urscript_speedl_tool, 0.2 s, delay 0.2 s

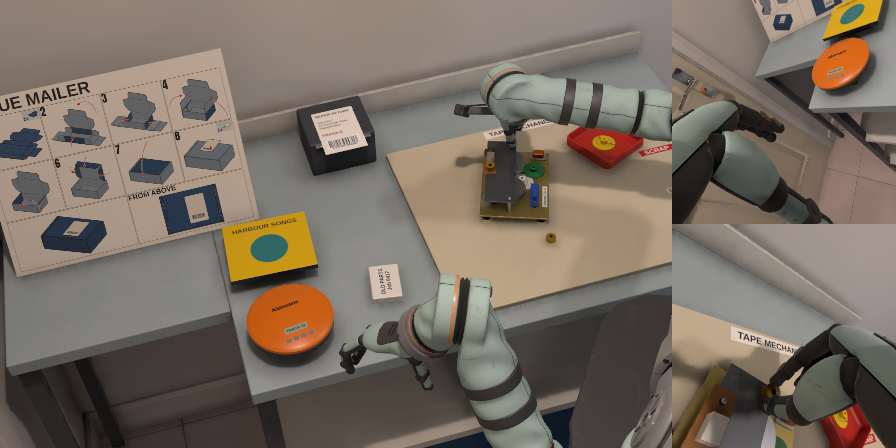R 214 1155 1314, 0 100 0, 36 0 93, 3, tips 9 27 105, 15 49 105, 5 37 64. L -16 1028 740, 0 100 0, 92 0 -40, 81, tips 13 10 103, 18 -89 104, 3 -89 105. Base. Camera 1222, -6 71 70, 100 8 0

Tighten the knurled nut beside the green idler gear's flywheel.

speedl(in_tool([0.000, 0.000, 0.000, 0.00, 0.00, 0.00]), a=5) # right
rq_move(228) # right
set_thumb([-0.008, -0.051, 0.010]) # right
set_index([-0.009, 0.048, 0.009]) # right
set_middle([0.000, 0.000, 0.000]) # right
speedl(in_tool([0.000, 0.000, 0.000, 0.00, 0.00, 0.00]), a=5) # left
rq_move(0) # left
set_thumb([0.000, 0.000, 0.000]) # left
set_index([0.000, 0.000, 0.000]) # left
set_middle([0.000, 0.000, 0.000]) # left
set_base([0.000, 0.000, 0.00])
